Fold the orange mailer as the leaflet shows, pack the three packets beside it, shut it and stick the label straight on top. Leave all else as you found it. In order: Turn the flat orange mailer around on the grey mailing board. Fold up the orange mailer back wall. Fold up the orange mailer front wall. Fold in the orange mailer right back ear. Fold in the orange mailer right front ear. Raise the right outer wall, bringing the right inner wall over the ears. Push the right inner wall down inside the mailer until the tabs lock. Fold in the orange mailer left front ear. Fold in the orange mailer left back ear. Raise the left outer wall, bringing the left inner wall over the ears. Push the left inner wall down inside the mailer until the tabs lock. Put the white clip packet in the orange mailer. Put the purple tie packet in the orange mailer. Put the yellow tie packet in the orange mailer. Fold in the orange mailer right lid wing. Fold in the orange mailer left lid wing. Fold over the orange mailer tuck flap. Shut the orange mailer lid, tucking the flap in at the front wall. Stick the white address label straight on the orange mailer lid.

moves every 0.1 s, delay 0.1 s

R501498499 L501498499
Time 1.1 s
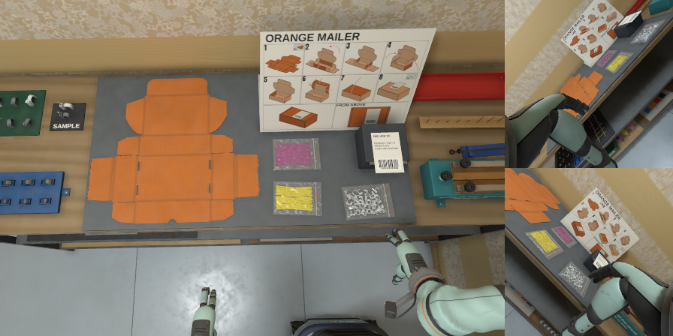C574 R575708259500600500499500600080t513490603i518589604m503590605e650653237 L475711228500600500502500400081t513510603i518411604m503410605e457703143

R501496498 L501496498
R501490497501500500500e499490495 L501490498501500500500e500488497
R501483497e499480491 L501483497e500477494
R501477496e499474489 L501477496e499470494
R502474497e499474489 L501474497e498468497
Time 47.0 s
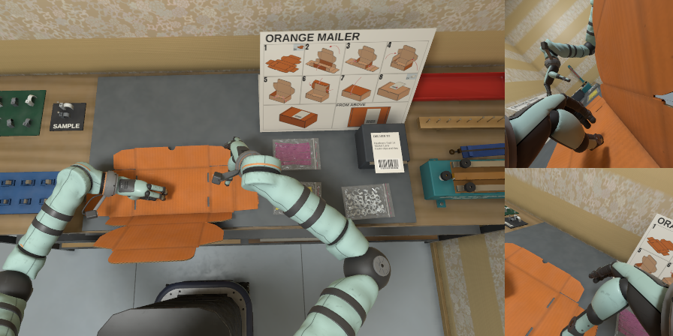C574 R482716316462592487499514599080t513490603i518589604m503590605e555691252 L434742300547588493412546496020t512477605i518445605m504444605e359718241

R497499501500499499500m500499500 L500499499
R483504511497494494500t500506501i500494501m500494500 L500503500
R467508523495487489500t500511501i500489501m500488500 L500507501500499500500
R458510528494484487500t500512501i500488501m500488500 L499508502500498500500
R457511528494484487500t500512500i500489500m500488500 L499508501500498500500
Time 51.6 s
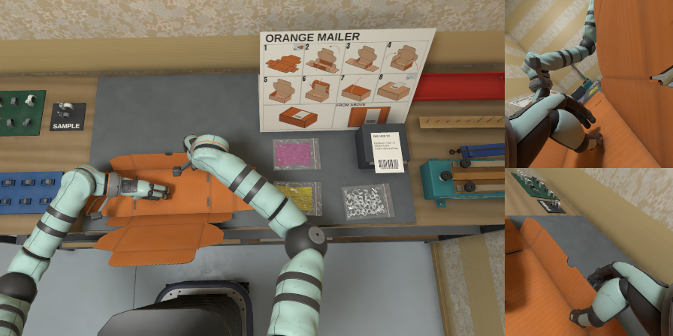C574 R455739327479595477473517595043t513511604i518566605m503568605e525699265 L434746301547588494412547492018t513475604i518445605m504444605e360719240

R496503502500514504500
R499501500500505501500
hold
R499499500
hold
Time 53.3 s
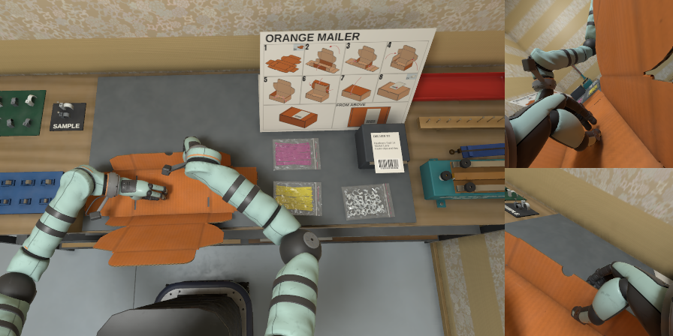C574 R452741328468594487496513599033t513516604i518561605m503562605e524703262 L433747301547588494412546492008t514469602i518448605m504448605e360720240

Ri500496500m500496500 L496476502t499496498i500508497m500505498
Rt500504500i500496500m500496500 L485465506t499502501i500499500m500499500
Ri500496500m500496500 L470464509501500499500m500498501
Rt500504500i500496500m500496500 L457475503503500497500
Rt499504500i500496500m500496500 L449490492506501495500
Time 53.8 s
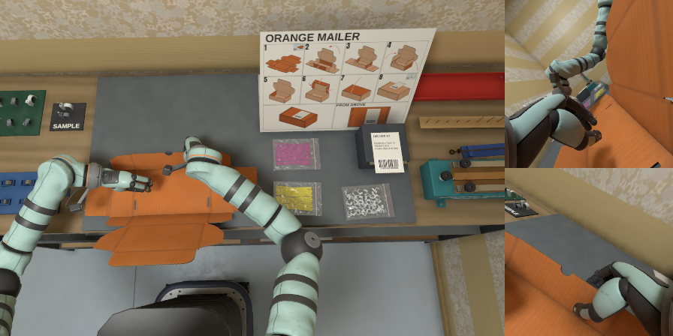C574 R452741328468594487497513599022t513521604i518555605m504556605e524703262 L424733304548588495412547493010t513472604i518449605m504449605e354714242

Rt499504500i500496500m500496500 L448505480510501493500
Rt500504500i500496500m500496500 L450516471512501491500
Rt500504500i500496500m500496500 L453521465512501491500
Rt500504500i500495500m500496500 L457522462511501492500
Rt500504500i500495500m500496500 L474519458508501494500
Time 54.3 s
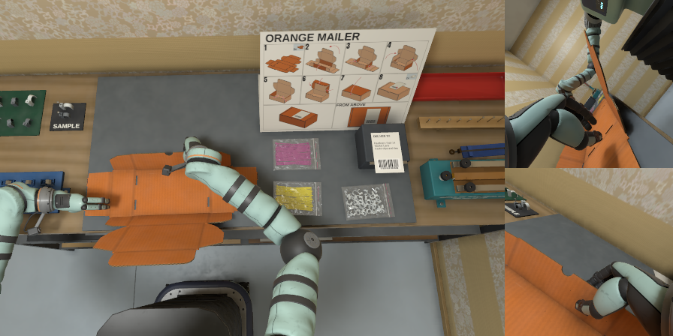C574 R452741328468594487497513599010t513527604i518549605m504550605e524703262 L396739291560579512420560504012t513473605i518448605m504448605e341718222

Rt500504500i500495500m500495500 L495516455504500497500
Rt500504500i500495500m500495500 L515511467502500499500
Rt500504500i500496500m500495500 L530506485
Rt500503499i500497499m500500499 L525502497
Rt502516494i499489495m500497498 L511500500
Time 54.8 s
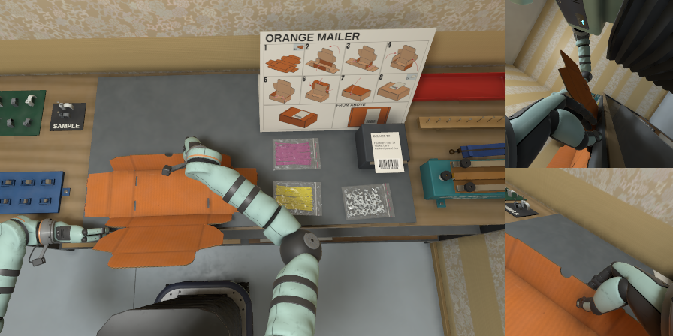C574 R452741328468594487497513599001t513530605i518545606m504543605e524703262 L400745276563576517423563509012t513473605i518448605m504448605e342723203

Rt503528486i498482490m500494496
Rt504534481i498481488m501492495
R501499497506500500500t504532482i498482489m501494496
R501498495512500500500t504531483i498479488m500491495
R502497492515500501500t503529484m499490495
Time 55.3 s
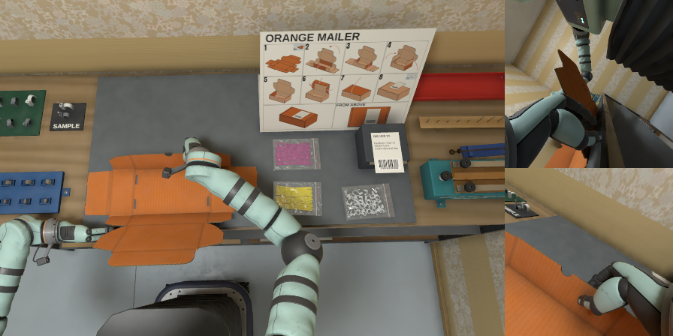C574 R452741327468594492497507600000t513534603i518543605m505543604e525704261 L401746276563576516423563508012t513473605i518448605m504448605e343724203

R501497491517500501500
R501498491517500501500
R501499492516500501500
R500500492516500501500
R500500491517500501500
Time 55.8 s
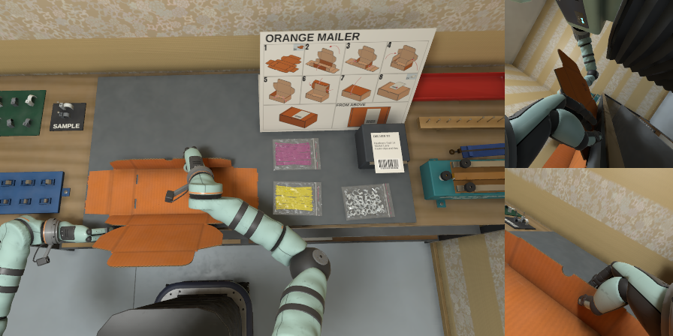C574 R452740324467592521497477597000t513534603i517544605m501542604e530712253 L401746276563576516423563508012t513473605i518448605m504448605e343724203

R500502493513500501500
R500504495508500500500
R500505497504500500500
Ri498477488m503489494
hold
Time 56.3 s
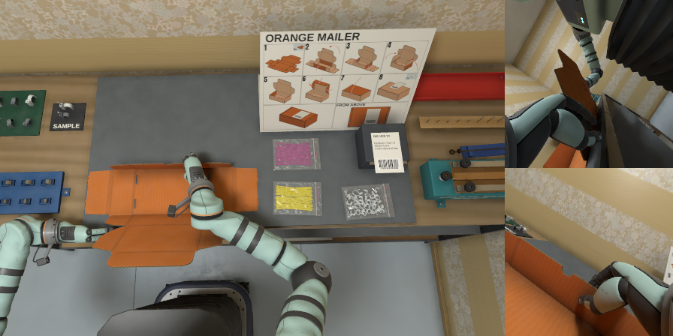C574 R452740322466587536497461592000t513534603i517544605m501543604e531717246 L401745276563576516423563509012t513473605i518448605m504448605e343724203

hold
R500504500
hold
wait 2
R500504503494500500500e500494509
R500504505490500500500e499489514
